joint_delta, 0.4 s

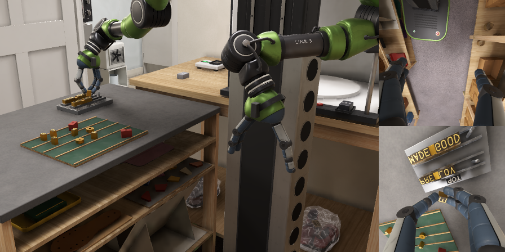R joints 101 14 66 45 -83 78, 76 -697 91, 7 -7 -99, -99 13 -8, 10, tips 0 -14 145, 12 11 145, -12 15 147. L joints -35 -32 118 -34 -109 -60, 223 189 139, 0 0 -100, 0 100 0, 126, tips 0 75 145, 12 -74 147, -12 -74 147. Torso joints 838. Base. Camera 955 642 533, -69 -63 -36, -68 74 0

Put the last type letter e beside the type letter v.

R518450551486832817490t500502498i500500500m500495499 B500500500
